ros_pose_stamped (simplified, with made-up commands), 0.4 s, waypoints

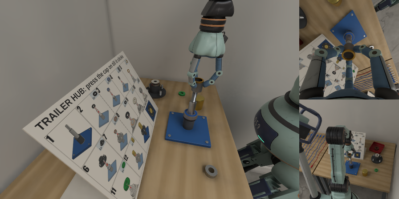R 342 53 211, 1 0 -100, -39 92 -1, 27, tips 0 -22 146, 18 10 146, -19 11 147. Base. Camera 412 484 418, 17 -81 -56, -98 -21 1
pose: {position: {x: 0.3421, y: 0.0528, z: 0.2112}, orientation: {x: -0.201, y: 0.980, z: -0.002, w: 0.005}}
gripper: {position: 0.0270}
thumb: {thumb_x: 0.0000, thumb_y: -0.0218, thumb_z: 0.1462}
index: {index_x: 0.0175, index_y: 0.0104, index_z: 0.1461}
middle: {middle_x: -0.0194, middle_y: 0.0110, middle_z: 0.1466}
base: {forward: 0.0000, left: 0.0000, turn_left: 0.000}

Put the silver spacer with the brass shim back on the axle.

pose: {position: {x: 0.3419, y: 0.0519, z: 0.1618}, orientation: {x: -0.201, y: 0.980, z: -0.002, w: 0.005}}
gripper: {position: 0.0123}
thumb: {thumb_x: 0.0000, thumb_y: -0.0066, thumb_z: 0.1393}
index: {index_x: -0.0022, index_y: -0.0007, index_z: 0.1352}
middle: {middle_x: 0.0015, middle_y: -0.0017, middle_z: 0.1355}
base: {forward: -0.0002, left: -0.0001, turn_left: 0.000}
